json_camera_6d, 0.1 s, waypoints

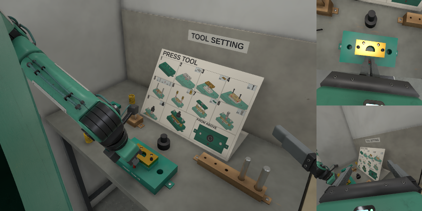R 268 44 360, -20 -49 85, 98 -6 19, 110. L -76 165 625, 26 61 75, 72 39 -57, 7. Base. Camera 555, 0 -83 -56
{"right": {"position": [0.268, 0.044, 0.360], "rotation": [0.039, -0.868, -0.494, 0.980, -0.064, 0.190], "gripper": 0.110}, "left": {"position": [-0.076, 0.165, 0.625], "rotation": [0.642, -0.689, 0.337, 0.720, 0.390, -0.575], "gripper": 0.007}, "base": [0.000, 0.000, 0.000]}

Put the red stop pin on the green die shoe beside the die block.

{"right": {"position": [0.268, 0.044, 0.361], "rotation": [0.039, -0.868, -0.495, 0.980, -0.064, 0.190], "gripper": 0.110}, "left": {"position": [-0.075, 0.164, 0.625], "rotation": [0.646, -0.679, 0.349, 0.720, 0.390, -0.574], "gripper": 0.000}, "base": [0.000, 0.000, 0.000]}
